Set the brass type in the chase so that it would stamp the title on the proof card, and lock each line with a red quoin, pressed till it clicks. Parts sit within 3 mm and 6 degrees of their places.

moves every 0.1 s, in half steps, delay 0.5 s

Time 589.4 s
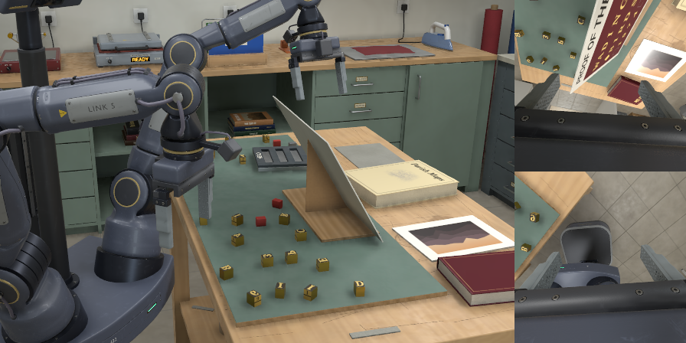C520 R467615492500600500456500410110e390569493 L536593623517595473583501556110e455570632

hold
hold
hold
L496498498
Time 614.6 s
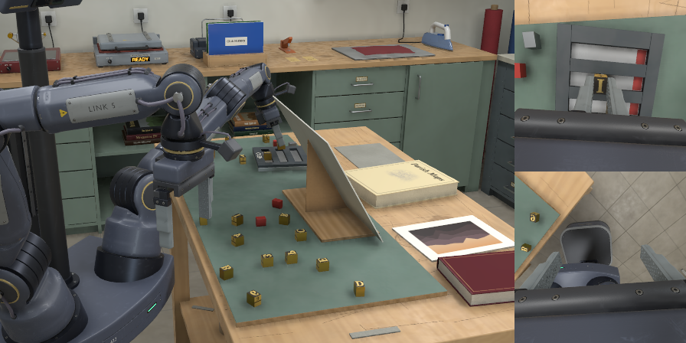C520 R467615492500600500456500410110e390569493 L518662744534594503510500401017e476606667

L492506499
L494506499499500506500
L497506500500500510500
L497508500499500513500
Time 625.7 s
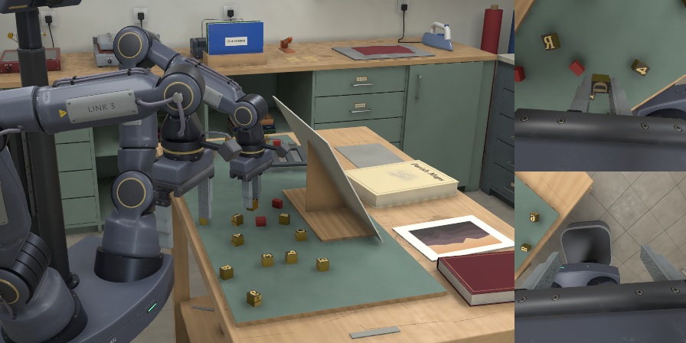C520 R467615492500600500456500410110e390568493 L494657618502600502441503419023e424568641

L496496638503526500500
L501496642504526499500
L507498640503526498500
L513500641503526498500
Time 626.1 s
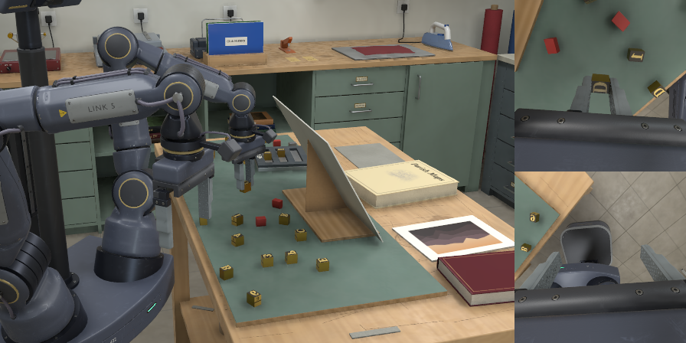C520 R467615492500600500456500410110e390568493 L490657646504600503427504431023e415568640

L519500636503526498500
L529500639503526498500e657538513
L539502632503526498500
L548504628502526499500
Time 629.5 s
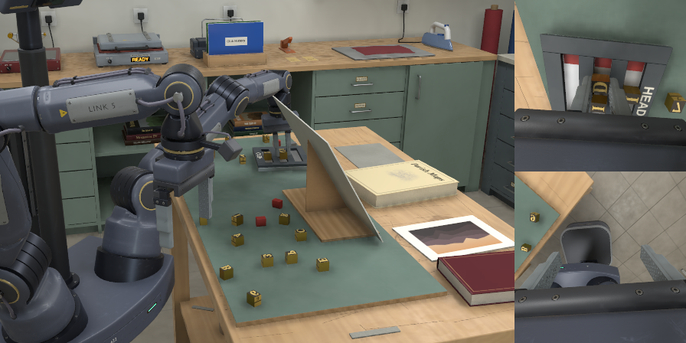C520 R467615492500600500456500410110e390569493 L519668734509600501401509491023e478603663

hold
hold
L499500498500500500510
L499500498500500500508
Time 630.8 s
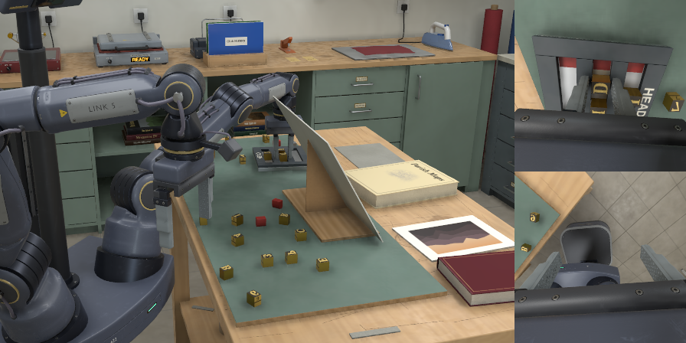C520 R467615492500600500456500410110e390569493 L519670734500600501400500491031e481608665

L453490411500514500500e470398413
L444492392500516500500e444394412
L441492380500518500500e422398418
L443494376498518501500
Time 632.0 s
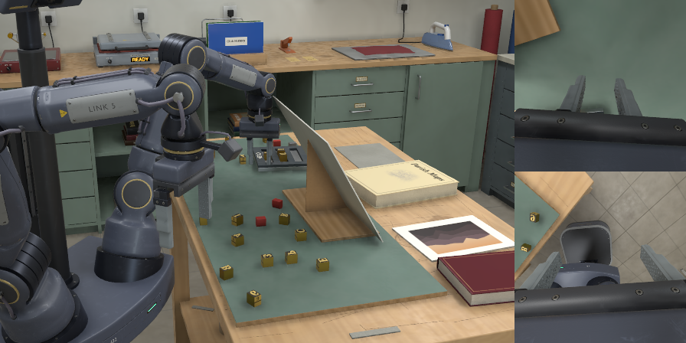C520 R467615492500600500456500410110e390569493 L499660691501600501401501513040e449570638

L483496364498516501500
L486498365498518501500
L491498364498518501500
L495498366498518501500
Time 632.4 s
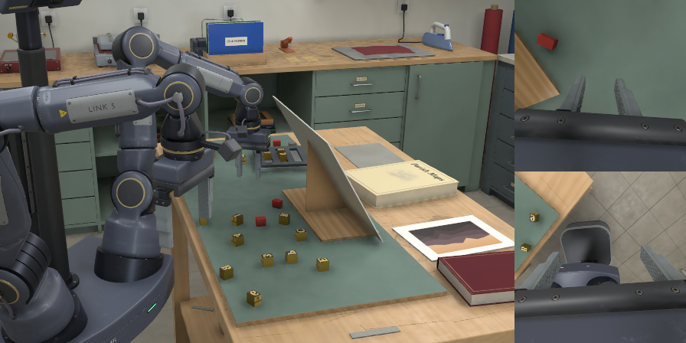C520 R467615492500600500456500410110e390569493 L491660664501600501404501527040e423569642

L499498365498518501500
L503500360498518501500
L507502362498516501500
L509502363498518501500
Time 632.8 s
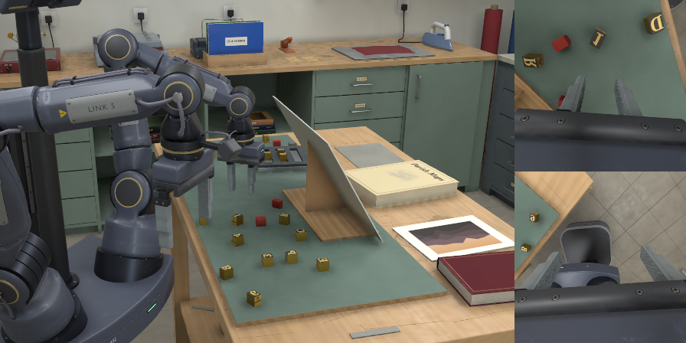C520 R467615492500600500456500410110e390569493 L487659636501600501408500539040e415571645

L511502364498518501500
L513502365497518500500
L517502362497516500500
L519504363498518501500
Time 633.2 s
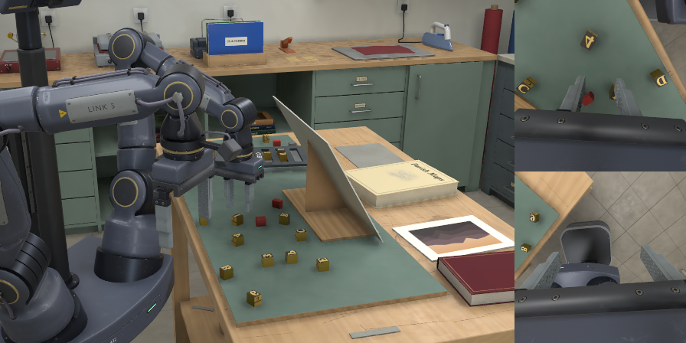C520 R467615492500600500456500410110e390569493 L487659609500600501414500551040e425570645

L520506360498518501500
L519506363498518501500
L519506373497516500500
L518506388497514500500
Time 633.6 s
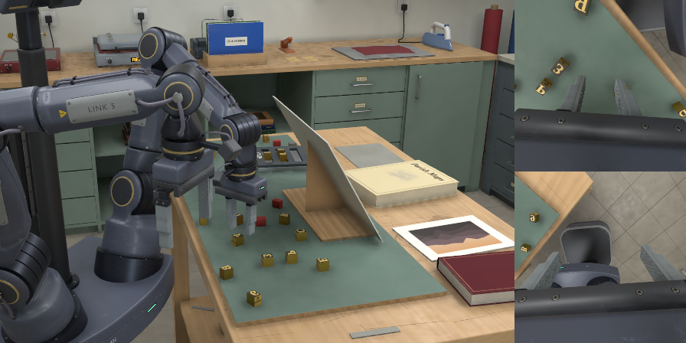C520 R467615492500600500456500410110e390569493 L489660581500600501421500562040e444568636

L512514420497510500500
L506526454498506501500
L503540483
L502550496
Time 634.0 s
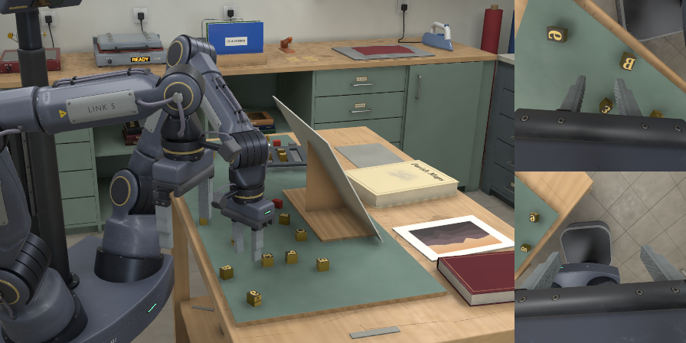C520 R467615492500600500456500410110e390569493 L492661553500600501430499571040e462571617

L500544500
L498528501
L500512503
hold
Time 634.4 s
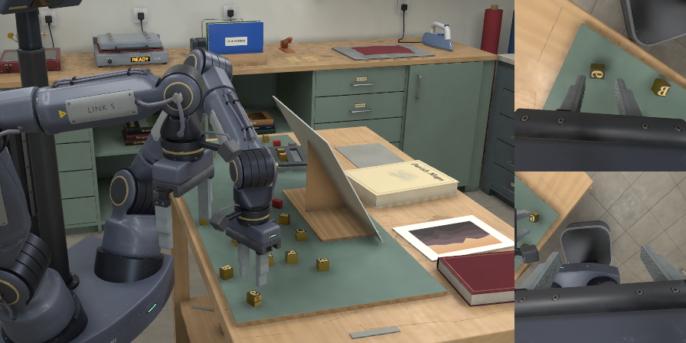C520 R467615492500600500456500410110e390569493 L494664535500600500436500577040e470575603

hold
hold
hold
hold
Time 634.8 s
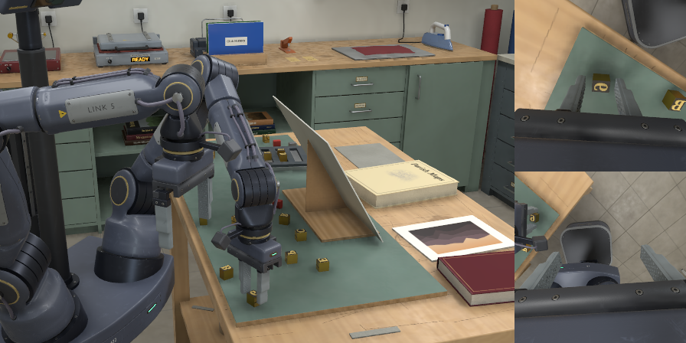C520 R467615492500600500456500410110e390569493 L495673535500600500436500577040e472577600

hold
L497500502
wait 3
L500498503500500500460
hold
hold
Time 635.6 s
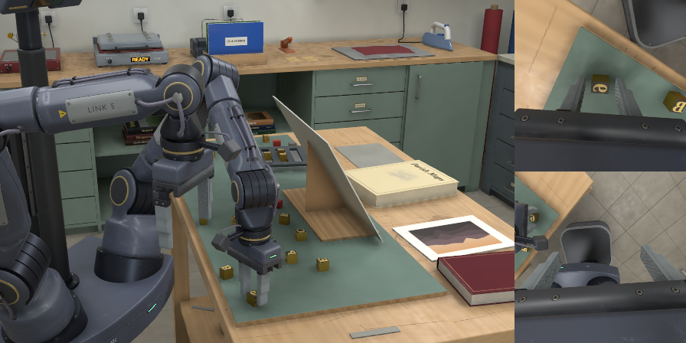C520 R467615492500600500456500410110e390569493 L495673535500600500436500577040e473578600

hold
hold
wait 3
L498494501
L498482501
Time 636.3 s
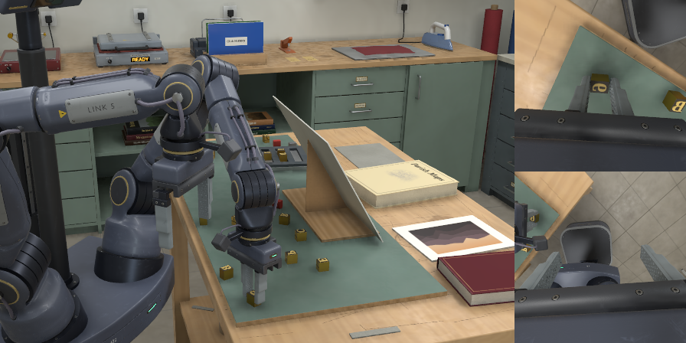C520 R467615492500600500456500410110e390569493 L495673535500600500436500577023e473577601

L497462500
L498442501
L498426501
L500412500
L498414501
L498430501
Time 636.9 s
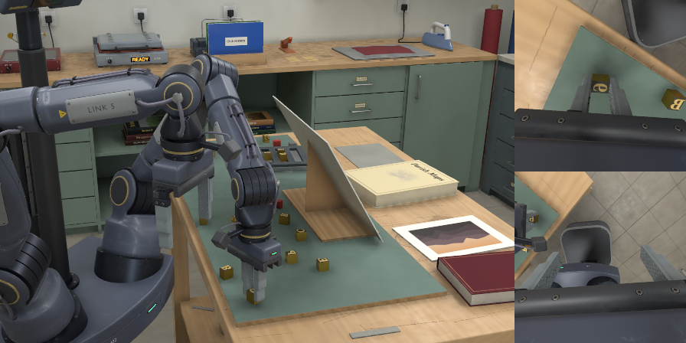C520 R467615492500600500456500410110e390569493 L495671535500600500436500577023e472577601

L498456501
L498480501
L498494501
hold
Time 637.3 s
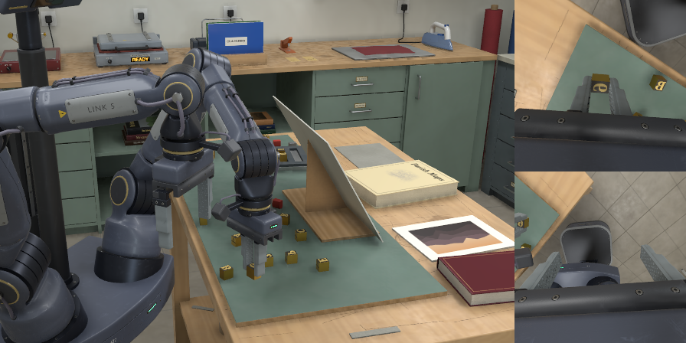C520 R467615492500600500456500410110e390569493 L495656535500600500436500577023e468574605

hold
B499501499
B494507500
B487516501
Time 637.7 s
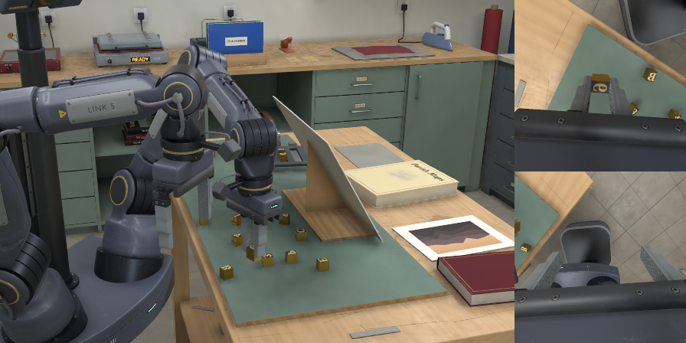C520 R467615492500600500456500410110e390569493 L495648535500600500436500577023e466573606

L497498507499500498500 B479525501
B472533501
B465541502
B460546502
L500498503 B457550502
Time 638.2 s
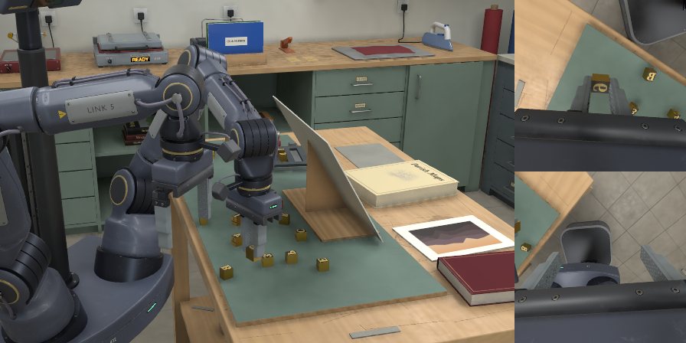C520 R467616493500600501456500410110e389569494 L494648537499600500436499577023e466573607

B455552502
B456552503
B457550503
B459548502
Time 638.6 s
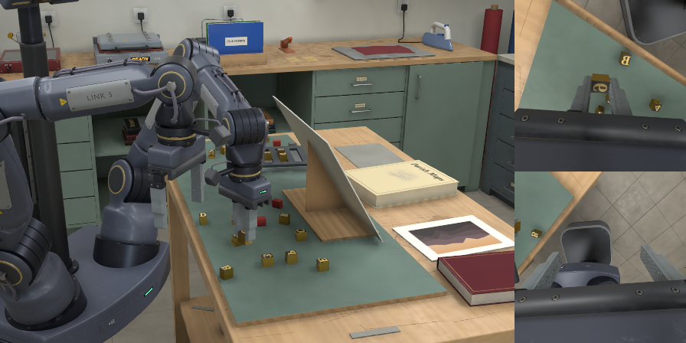C520 R462615513500600500457500410110e385569511 L490648556500600500436500577023e462573624

B464543502
B470536502
B477527501
B484518500
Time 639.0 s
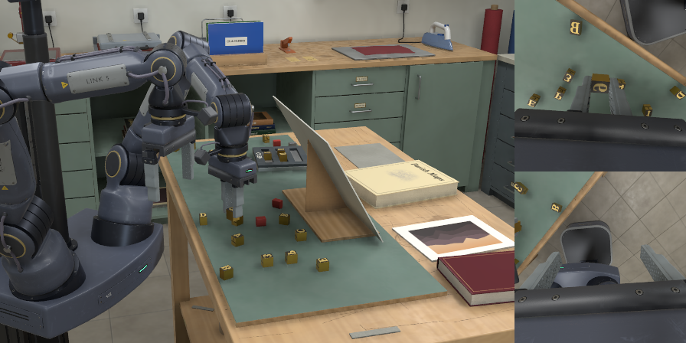C520 R456615540500600500457500410110e379569537 L483648584500600500435500576023e454573651

B492509500
hold
hold
hold
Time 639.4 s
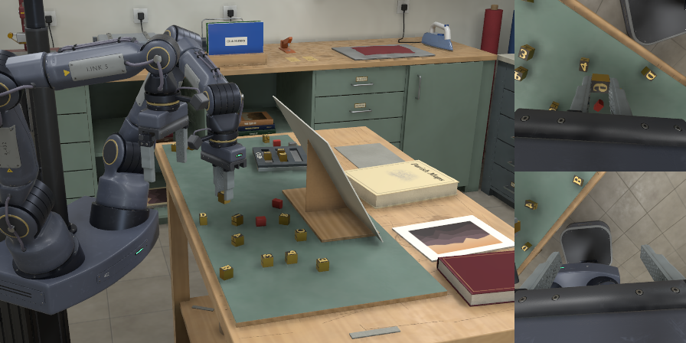C520 R451615562500600500458500409110e374569560 L478648606500600500435500576023e448573674

hold
hold
hold
hold
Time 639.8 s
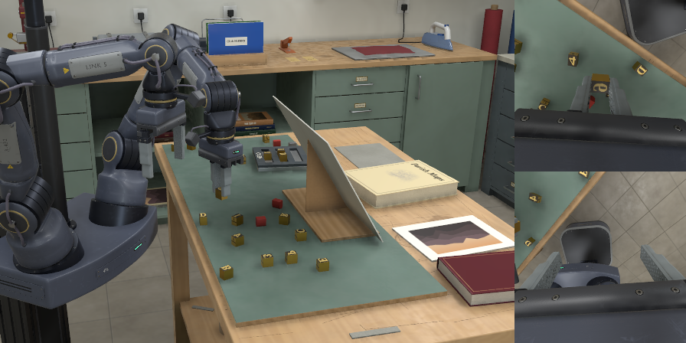C520 R449615566500600500458500409110e372569566 L476648610500600500435500576023e446573681

L498498511500498500500
L499498526500496500500
L499498560499490498500
L499500594499484498500
L500500620499478498500
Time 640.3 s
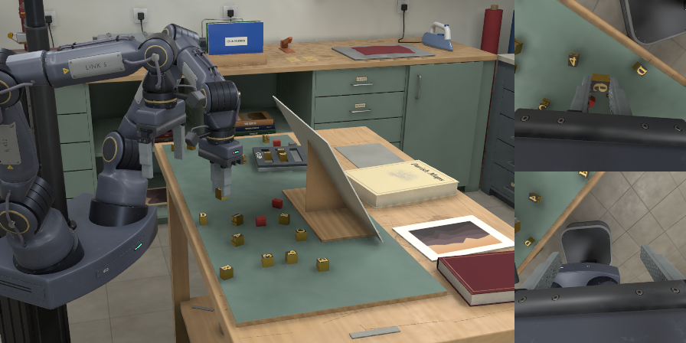C520 R449615566500600500458500409110e372569566 L476648610500600500435500576023e446573681

L501502632499476498500
L505504634499476498500
L509504636500474500500
L514506635500474500500
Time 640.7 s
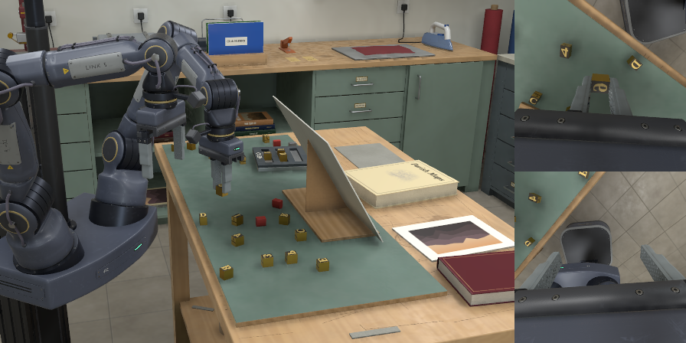C520 R449615566500600500458500409110e372569566 L476648618501600499431501572023e444572685

L519508632499476498500
L525508635500476497500
L532508630500476497500
L540510631502476499500
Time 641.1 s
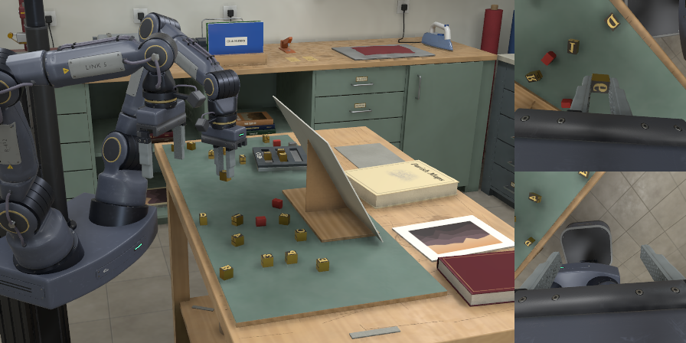C520 R449615566500600500458500409110e372569566 L478649645502600498420503560023e432569703

L548510628500474497500
L556512625500474497500
L559512623500476497500
L564512616500476497500
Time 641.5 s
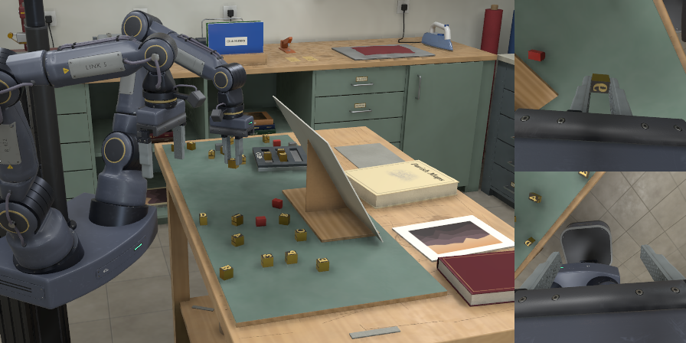C520 R449615566500600500458500409110e372569566 L483651672503600498410504544023e419568713

L571512619502474496500
L575512614502474496500
L578512609500476497500
L584512607500476497500
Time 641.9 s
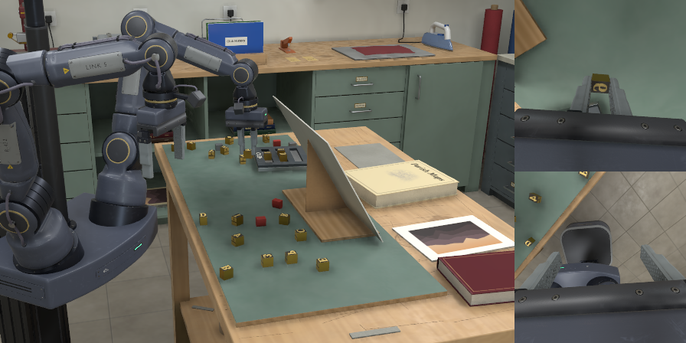C520 R449615566500600500458500409110e372569566 L493654698504600498404505528023e417568713

L584512602500476497500
L575510587502478496500
L565510569500482497500
L542510541500490497500
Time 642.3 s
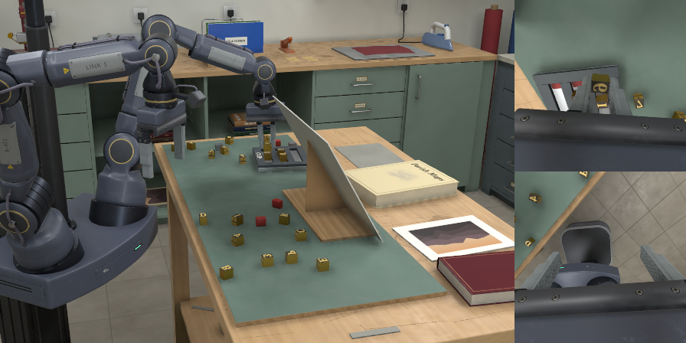C520 R449615566500600500458500409110e372569566 L508656722507600499401507510023e430570711

L521512519500496497500
L505512504
L500512497
hold
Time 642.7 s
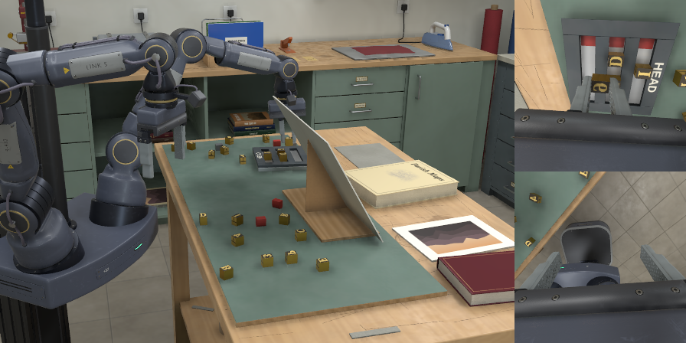C520 R449615567500600500458500409110e372569566 L525659742508600500400508494023e449579712

hold
hold
hold
hold
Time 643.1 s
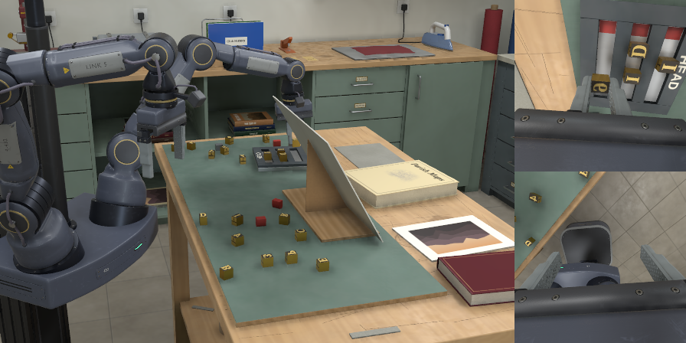C520 R449615567500600500458500409110e372569566 L529662746509600501401509491023e455584714

hold
L496496498
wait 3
L497508500500498500500
L497518500
L497522500
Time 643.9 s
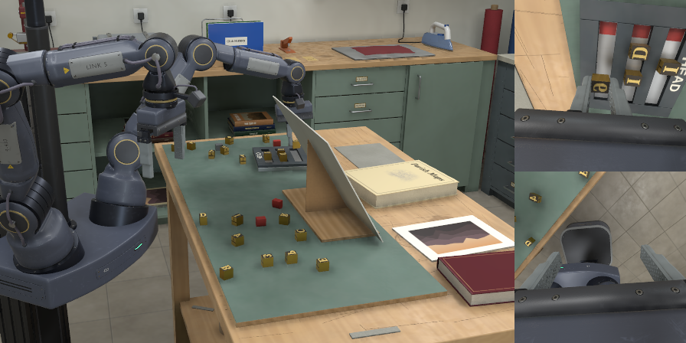C520 R449615567500600500458500409110e372569566 L529663746509600501401509491023e455584713

L497516500
L494510499
L492506499
L494506499500500503500
L497506500499500508500
